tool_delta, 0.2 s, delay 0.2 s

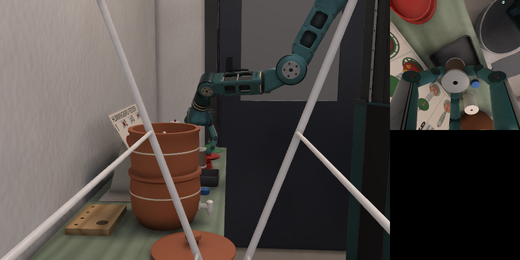R 12 303 1366, 1 100 1, 46 1 -89, 44, tips 0 -29 152, 26 15 152, -27 16 152. Base. Camera 418, 0 17 99, 100 1 0

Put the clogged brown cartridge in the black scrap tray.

R499500541500500500485t500515495i481486491m520488492 B500500500
